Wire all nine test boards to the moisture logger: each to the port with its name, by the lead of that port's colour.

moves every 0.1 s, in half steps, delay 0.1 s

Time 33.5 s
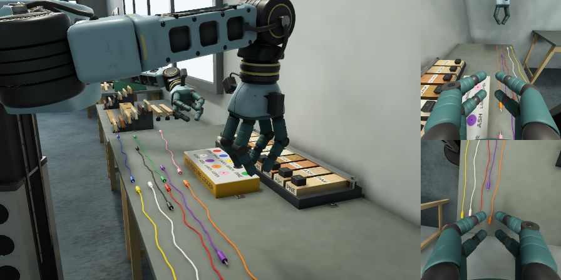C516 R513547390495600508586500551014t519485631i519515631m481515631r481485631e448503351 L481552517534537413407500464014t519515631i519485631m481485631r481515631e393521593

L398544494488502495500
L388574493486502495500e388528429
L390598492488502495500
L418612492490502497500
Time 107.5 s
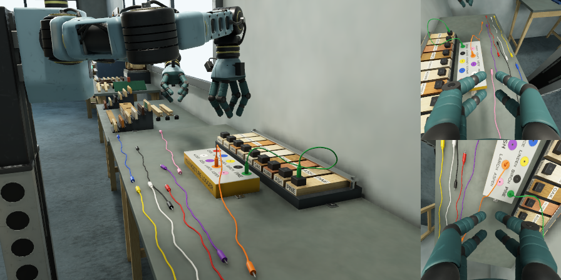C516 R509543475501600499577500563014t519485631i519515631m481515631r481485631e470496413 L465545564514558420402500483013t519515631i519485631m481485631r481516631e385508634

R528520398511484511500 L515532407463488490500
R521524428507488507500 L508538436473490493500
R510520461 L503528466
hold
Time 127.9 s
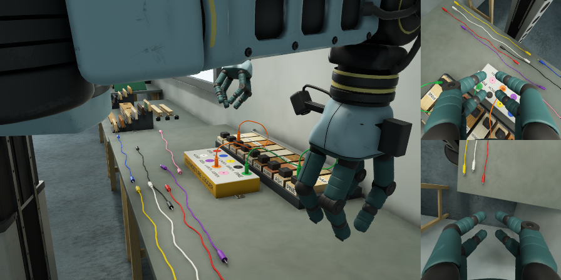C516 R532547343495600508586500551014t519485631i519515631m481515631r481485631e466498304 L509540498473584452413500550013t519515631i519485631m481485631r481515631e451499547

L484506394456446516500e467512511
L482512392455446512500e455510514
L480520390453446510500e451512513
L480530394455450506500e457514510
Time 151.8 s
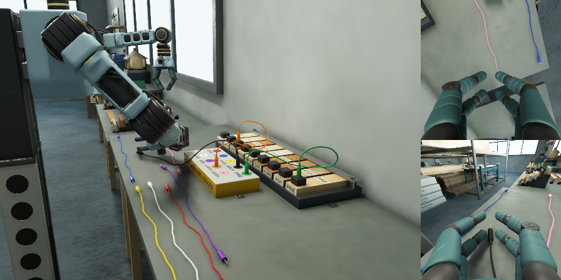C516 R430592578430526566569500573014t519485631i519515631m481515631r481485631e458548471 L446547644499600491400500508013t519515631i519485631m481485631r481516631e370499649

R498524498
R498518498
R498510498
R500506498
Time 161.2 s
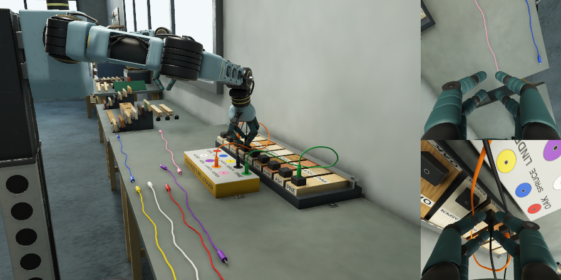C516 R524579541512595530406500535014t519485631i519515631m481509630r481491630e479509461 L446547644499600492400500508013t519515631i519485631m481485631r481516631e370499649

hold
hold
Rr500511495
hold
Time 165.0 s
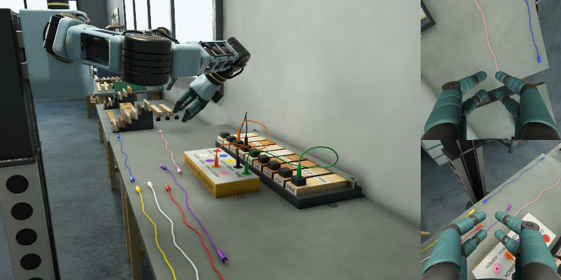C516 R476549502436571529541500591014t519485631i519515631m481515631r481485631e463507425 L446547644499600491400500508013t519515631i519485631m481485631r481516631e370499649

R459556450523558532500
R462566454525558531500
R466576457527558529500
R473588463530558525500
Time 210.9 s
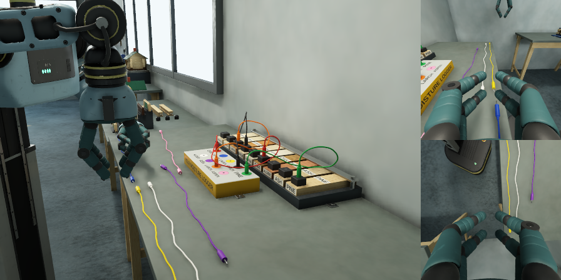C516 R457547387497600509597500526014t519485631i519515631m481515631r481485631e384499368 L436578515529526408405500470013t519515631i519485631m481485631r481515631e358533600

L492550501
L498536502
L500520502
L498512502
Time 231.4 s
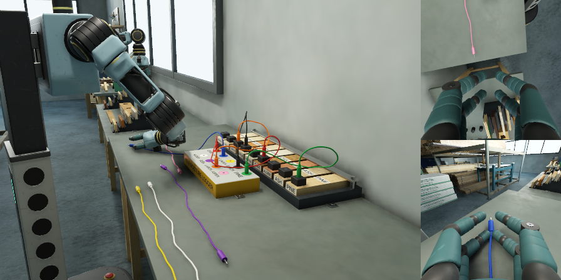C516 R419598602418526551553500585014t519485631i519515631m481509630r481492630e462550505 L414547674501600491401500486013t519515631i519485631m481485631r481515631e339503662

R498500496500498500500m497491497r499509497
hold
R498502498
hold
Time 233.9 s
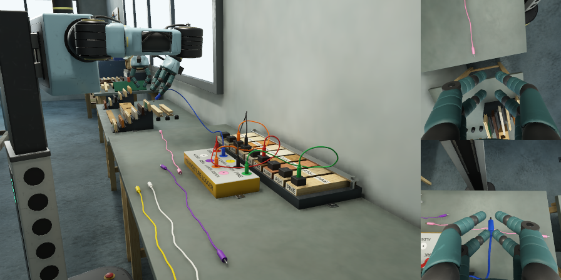C516 R447543597454587482461499592014t519485631i519515631m481510631r481492630e479500530 L414547674501600491401500486013t519515631i519485631m481485631r481515631e339503662

R603496476522446460500e513466473
R605502474525444464500e518470461
R609504472527446466500
R613510473531446469500
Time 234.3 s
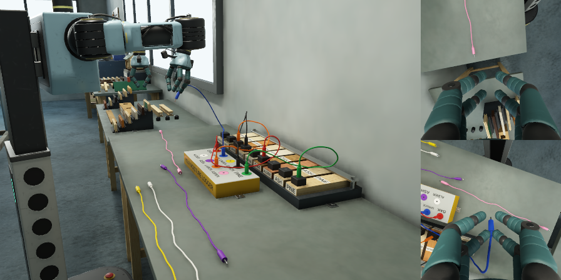C516 R465543593481597484434499575014t519485631i519515631m481510631r481492630e481493526 L414547674501600491401500486013t519515631i519485631m481485631r481515631e339502662

R617512473533446471500
R621518473537446473500
R625526472538448476500
R627540472540448480500
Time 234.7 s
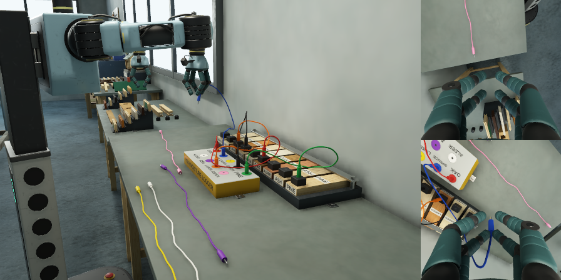C516 R486546590499600501414499551014t519485631i519515631m481510631r481492630e485493514 L414547674501600491401500486013t519515631i519485631m481485631r481515631e339502662

R625558474540450482500e510538413
R600580479536456485500e505542430
R568596484529466491500
R535592489519480494500
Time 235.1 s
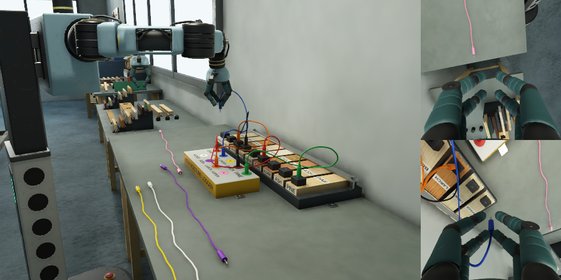C516 R506556586505597524403499524014t519485631i519515631m481510631r481492630e488499499 L414547674501600491401500486013t519515631i519485631m481485631r481515631e339502662

R515578493
R502556496
R498538498
R498522498500500500500
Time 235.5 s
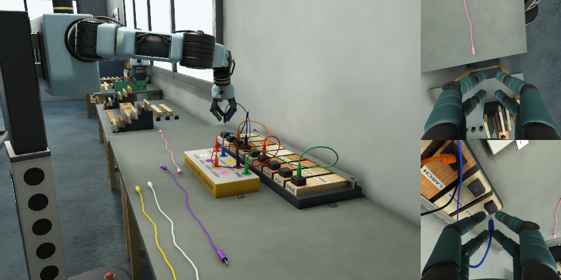C516 R509569586505595530402500518014t519485631i519515631m481510631r481492630e487505495 L414547674501600491401500486013t519515631i519485631m481485631r481515631e339503662

R498512498
hold
R498502498
hold
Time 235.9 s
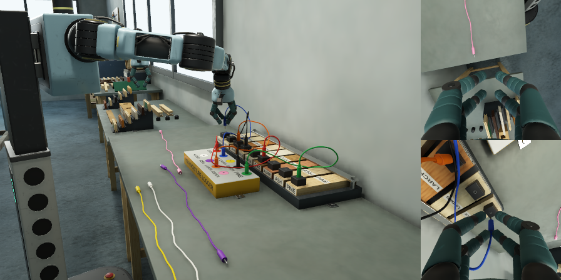C516 R509571586505595530402500518014t519485631i519515631m481510631r481492630e487507496 L414547674501600491401500486013t519515631i519485631m481485631r481515631e339503662

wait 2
R498508498
R498516498
R498520498
R498516498
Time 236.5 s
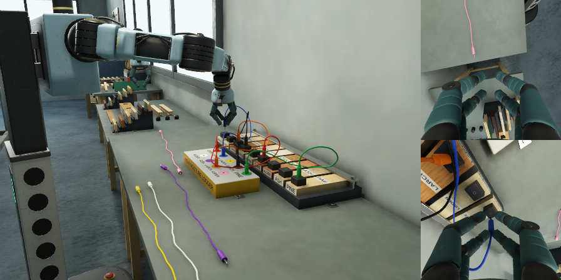C516 R509572586505595530402500518014t519485631i519515631m481510631r481492630e487507496 L414547674501600491401500486013t519515631i519485631m481485631r481515631e339503662

R498512498
R498508496
R498508496
R498508498
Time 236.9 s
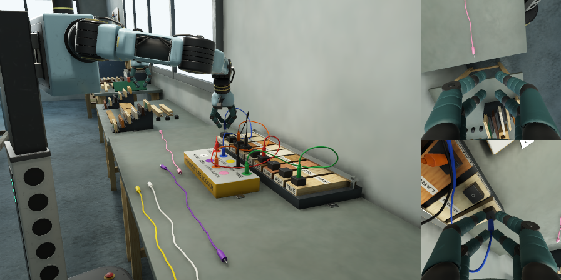C516 R509575586505595530402500518014t519485631i519515631m481510631r481492630e487508496 L414547674501600491401500486013t519515631i519485631m481485631r481515631e339503662

R498506498
hold
hold
R500506498
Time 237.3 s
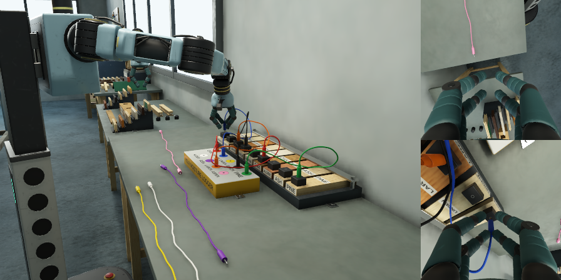C516 R509576586505595530402500518014t519485631i519515631m481510631r481492630e487509496 L414547674501600491401500486013t519515631i519485631m481485631r481515631e339503662

R502508498
R502514498
R500518498
R500522498
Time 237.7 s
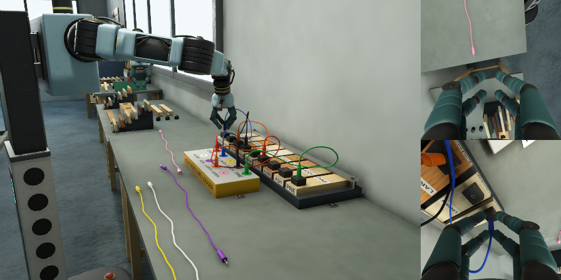C516 R509576586505595530402500518014t519485631i519515631m481510631r481492630e487509496 L414547674501600491401500486013t519515631i519485631m481485631r481515631e339503662

R500520498
R500524496
R500528496
R500532496
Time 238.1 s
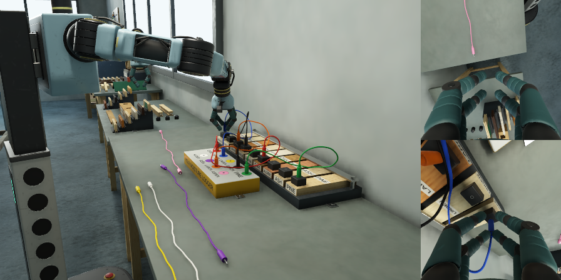C516 R509578586506595531402500518014t519485631i519515631m481510630r481492630e487510497 L414547674501600491401500486013t519515631i519485631m481485631r481515631e339503662

R500536496
R501536494
R500530498
R500520498
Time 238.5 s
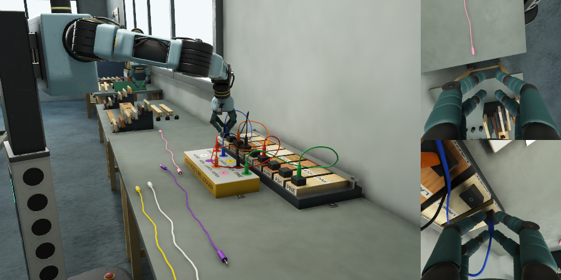C516 R509579586506595532402500518014t519485631i519515631m481509630r481492629e486511496 L414547673501600492401500486013t519515631i519485631m481485631r481515631e340503662

R500510498
R500502498
R500496498
R500494498
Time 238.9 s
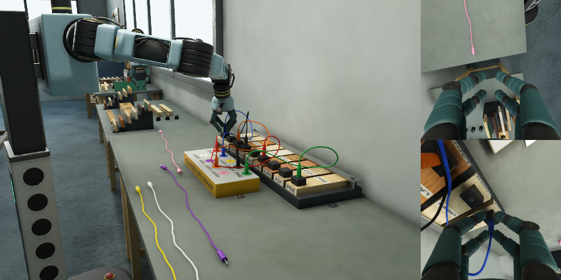C516 R509579586506595531402500518014t519485631i519515631m481510630r481492630e486511496 L414547674501600491401500486013t519515631i519485631m481485631r481515631e340503662

R498494500
hold
R498496500m500490496
hold
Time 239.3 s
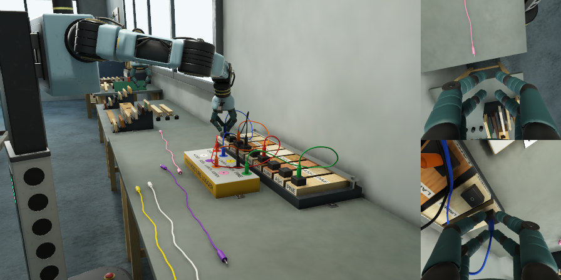C516 R509578586505595530402500518014t519485631i519515631m481510631r481492630e487510497 L415547674501600491401500486013t519515631i519485631m481485631r481515631e339503662

hold
Rm500506500r500492501
R498496498m500507500r500491501
R498486498m500508500r500490501
R498474498m500504500r500496500
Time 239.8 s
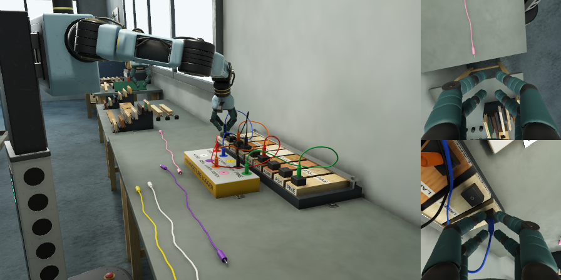C516 R509578586505595530402500518014t519485631i519515631m481514631r481486631e487510497 L414547674501600491401500486013t519515631i519485631m481485631r481515631e339503662

R500446498m500501500r500500499e504474498
R498422498500502500500m500499500r500502500e506464501
R496412500494510501500m500498500
R494418499488522503500
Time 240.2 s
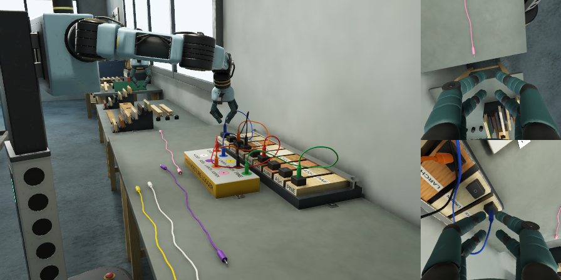C516 R509568586506595530402500518014t519485631i519515631m481516631r481484631e487506496 L414547674501600491401500486013t519515631i519485631m481485631r481515631e339503662

R492428501479538506500
R487436505475548510500
R484444504473556511500
R477450506473558513500
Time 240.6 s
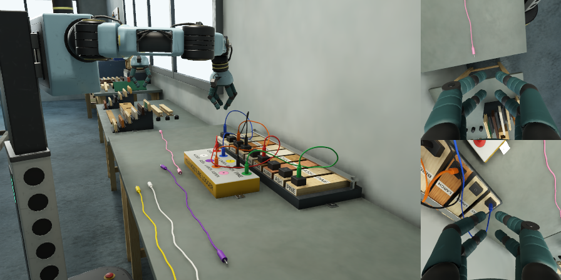C516 R508556586507598517408499540014t519485631i519515631m481515631r481485631e488500500 L414547674501600491401500486013t519515631i519485631m481485631r481515631e339503662

R473454506472558517500
R471456507474558520500e486474567
R469462507476556522500e484480563
R467466507478556522500e483484555
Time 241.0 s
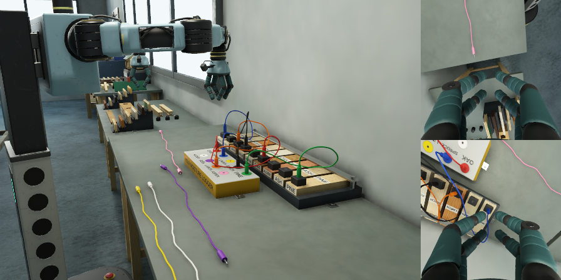C516 R503548587499600500427500569014t519485631i519515631m481515631r481485631e486496511 L414547674501600491401500486013t519515631i519485631m481485631r481515631e339503662

R465472507482558524500e485494551
R465476507483558527500e486500543
R465480505485558529500e489506535
R465484505487558531500e490504523
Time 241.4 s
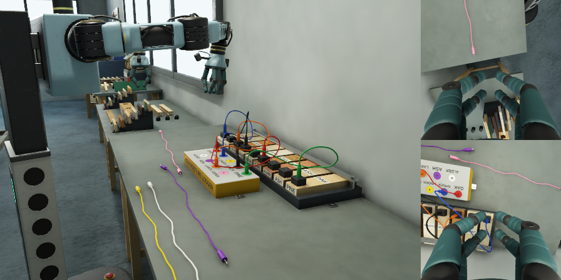C516 R497543589483598492455500589014t519485631i519515631m481515631r481485631e484494519 L414547674501600491401500486013t519515631i519485631m481485631r481515631e339503662

R466488503491558531500e497512510
R466490503493556531500e500512500
R468490503497556532500e505520484
R468494501499558532500
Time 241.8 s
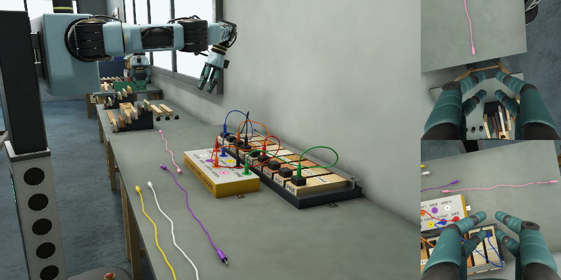C516 R491541590463593495488500599014t519485631i519515631m481515631r481485631e483495521 L414547674501600491401500486013t519515631i519485631m481485631r481515631e339503662

R470494499501558532500
R468498499505558533500
R468498499507558531500
R468500497511558531500
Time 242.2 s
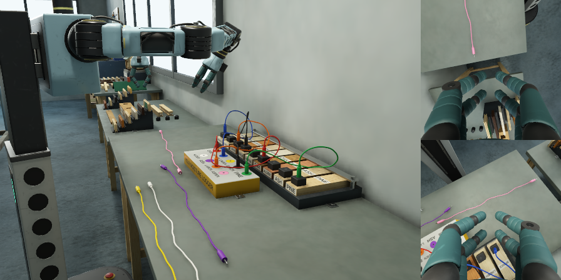C516 R485540592447584512522500597014t519485631i519515631m481515631r481485631e485499515 L414547674501600491401500486013t519515631i519485631m481485631r481515631e339503662

R468502495513558529500e510532415
R469504493515558530500e505532406
R467506493517558528500e499530403
R467510493520558526500
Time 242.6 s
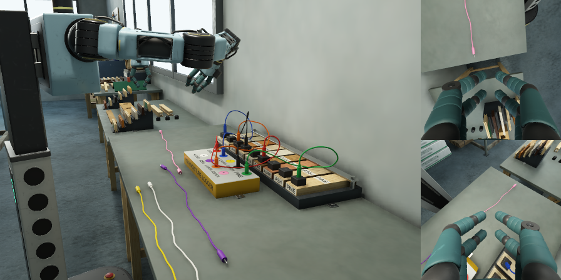C516 R480541592442573537554500584014t519485631i519515631m481515631r481485631e487505501 L414547674501600491401500486013t519515631i519485631m481485631r481515631e339502662

R467514493524558524500
R467520491526558523500
R467526491526558521500
R469532489529556517500
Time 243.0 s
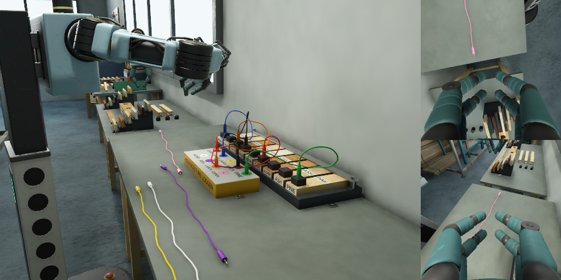C516 R474543592451558565580500560014t519485631i519515631m481515631r481485631e485510483 L414547674501600491401500486013t519515631i519485631m481485631r481515631e339502662

R475536490527554515500
R481536490527548511500
R487532493521540508500
R491528493518530506500
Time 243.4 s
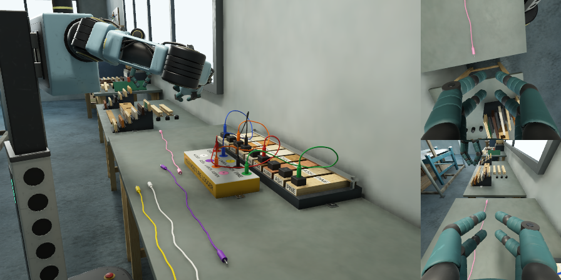C516 R471549591470543585594500533014t519485631i519515631m481515631r481485631e480514470 L414547673501600491401500486013t519515631i519485631m481485631r481515631e339502662

hold
R498508498506508501500
hold
hold
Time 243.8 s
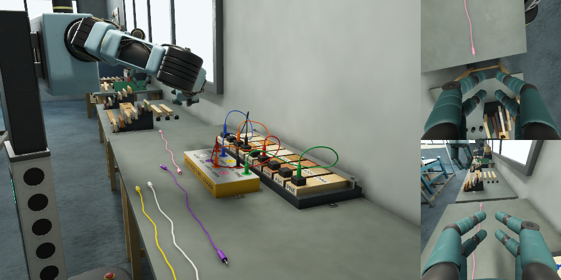C516 R471552591479538590597500523014t519485631i519515631m481515631r481485631e478515466 L414547674501600491401500486013t519515631i519485631m481485631r481515631e339502662

R498498498
hold
B499503500
B497514501
B495528503
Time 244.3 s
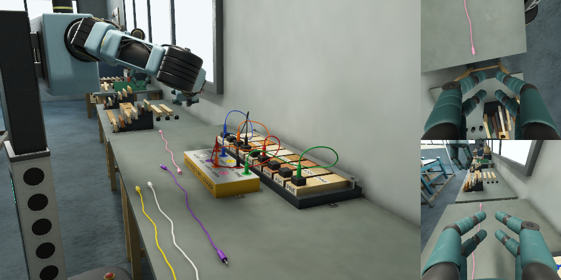C516 R470552591479537590597500523014t519485631i519515631m481515631r481485631e477515466 L414547674501600492401500486013t519515631i519485631m481485631r481515631e339502663

B493542504
B491551505
B490555506
B490554506
